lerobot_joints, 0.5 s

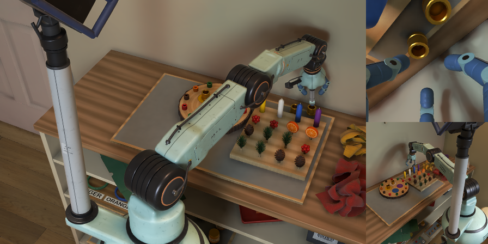R joints 16 68 31 2 59 -32, 734 -212 94, 26 -7 -96, 93 28 23, 47, tips 0 -31 147, 27 16 147, -27 16 147. Torso joints 296. Base. Camera -690 -456 1258, 64 35 -68, 45 -89 -4
{"j1.pos": 15.9, "j2.pos": 67.8, "j3.pos": 31.1, "j4.pos": 2.2, "j5.pos": 59.3, "j6.pos": -32.0, "grip.pos": 33, "thumb_x.pos": 0.0, "thumb_y.pos": -31.2, "thumb_z.pos": 146.6, "index_x.pos": 27.1, "index_y.pos": 15.7, "index_z.pos": 146.6, "middle_x.pos": -27.3, "middle_y.pos": 15.8, "middle_z.pos": 146.6, "t1.pos": 295.7, "forward.pos": 0.0, "left.pos": 0.0, "turn_left.pos": 0.0}

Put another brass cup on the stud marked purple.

{"j1.pos": 16.2, "j2.pos": 69.7, "j3.pos": 30.8, "j4.pos": 2.2, "j5.pos": 57.0, "j6.pos": -37.2, "grip.pos": 33, "thumb_x.pos": 0.0, "thumb_y.pos": -31.8, "thumb_z.pos": 146.0, "index_x.pos": 27.5, "index_y.pos": 15.3, "index_z.pos": 146.7, "middle_x.pos": -27.2, "middle_y.pos": 15.9, "middle_z.pos": 146.5, "t1.pos": 295.8, "forward.pos": 0.0, "left.pos": 0.0, "turn_left.pos": 0.0}
